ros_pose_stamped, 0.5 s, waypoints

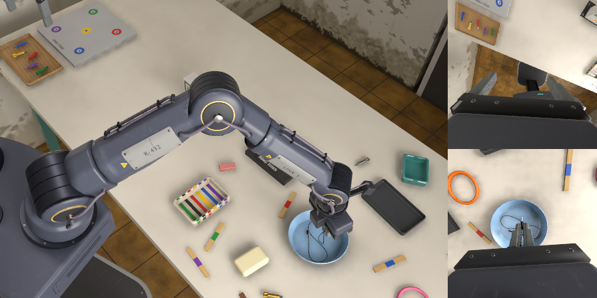R 392 -663 67, 12 -8 -99, -57 -82 0, 4. L 402 191 364, 0 0 -100, 0 -100 0, 110. Base. Camera -237 -726 1124, 53 30 -79, 50 -87 1
right_pose: {position: {x: 0.3916, y: -0.6629, z: 0.0674}, orientation: {x: 0.951, y: -0.301, z: 0.069, w: 0.020}}
right_gripper: {position: 0.0041}
left_pose: {position: {x: 0.4017, y: 0.1913, z: 0.3635}, orientation: {x: -1.000, y: 0.000, z: 0.001, w: 0.000}}
left_gripper: {position: 0.1100}
base: {forward: 0.0000, left: 0.0000, turn_left: 0.000}

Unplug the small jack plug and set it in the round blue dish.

right_pose: {position: {x: 0.3873, y: -0.6597, z: 0.0201}, orientation: {x: 0.951, y: -0.301, z: 0.070, w: 0.021}}
right_gripper: {position: 0.0003}
left_pose: {position: {x: 0.4017, y: 0.1913, z: 0.3638}, orientation: {x: -1.000, y: 0.000, z: 0.001, w: 0.000}}
base: {forward: 0.0001, left: 0.0000, turn_left: 0.000}
